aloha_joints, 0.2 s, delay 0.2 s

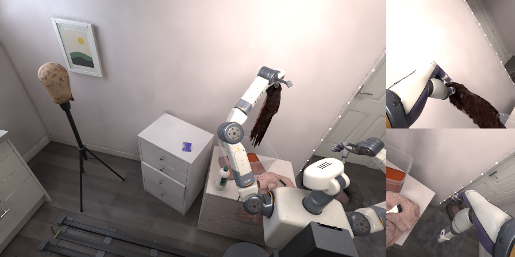R joints 117 64 -73 119 -90 99 -125, 450 -260 457, 0 0 -100, 100 0 0, 96, tips 15 -12 123, 21 106 124, 4 106 125, -13 107 122, -28 104 102. L joints 151 33 -111 61 127 -57 2, 601 172 760, 47 -27 -84, -73 41 -54, 0, tips 13 -37 125, 17 -52 126, 7 -45 63, -10 -43 56, -22 -42 51. Torso joints 573. Base. Camera -486 479 1257, 75 9 -65, 20 -97 9
[2.638, 0.581, -1.941, 1.066, 2.223, -0.992, 0.030, 0.00, 0.013, -0.037, 0.125, 0.017, -0.052, 0.126, 0.007, -0.045, 0.063, -0.010, -0.043, 0.056, -0.022, -0.042, 0.051, 2.035, 1.115, -1.274, 2.084, -1.575, 1.726, -2.185, 1.00, 0.015, -0.012, 0.123, 0.021, 0.106, 0.124, 0.004, 0.106, 0.125, -0.013, 0.107, 0.122, -0.028, 0.104, 0.102, 0.573, 0.000, 0.000, 0.000]

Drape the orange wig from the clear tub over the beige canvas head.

[2.803, 0.529, -1.921, 1.159, 1.937, -1.120, 0.441, 0.00, 0.019, -0.068, 0.111, 0.023, -0.022, 0.110, 0.007, -0.045, 0.063, -0.011, -0.042, 0.056, -0.021, -0.042, 0.051, 2.036, 1.117, -1.273, 2.084, -1.574, 1.727, -2.185, 1.00, 0.015, -0.012, 0.123, 0.021, 0.106, 0.124, 0.004, 0.106, 0.125, -0.013, 0.107, 0.122, -0.028, 0.104, 0.102, 0.573, 0.000, 0.000, 0.000]
